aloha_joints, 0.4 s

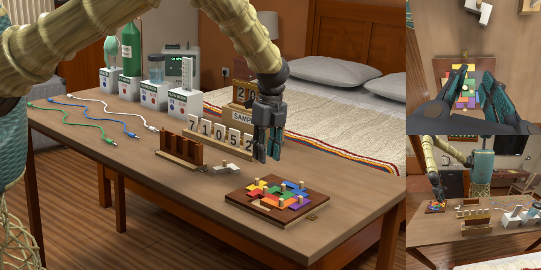R joints 140 45 14 103 -57 -53 -59, 713 -447 116, 0 1 -100, 99 -14 0, 34. Torso joints 608. Camera -190 -1414 665, 54 76 -36, 82 -58 1
[2.443, 0.779, 0.245, 1.793, -1.003, -0.926, -1.023, 0.31, 0.608]

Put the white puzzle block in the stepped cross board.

[2.448, 0.581, 0.221, 1.885, -0.883, -0.788, -0.445, 0.31, 0.607]
